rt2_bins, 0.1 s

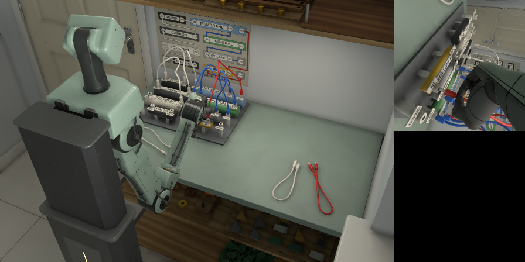R 654 -24 131, 78 -38 -50, 40 91 -9, 0, tips 23 46 128, 25 62 131, 8 54 75, -14 52 67. Base. Camera -666 -653 1249, 67 36 -65, 44 -90 -4

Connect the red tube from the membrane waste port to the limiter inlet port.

0 128 128 127 128 128 128 255 128 128 128 128 128 128 128 128 128 128 128 128 128 128 128
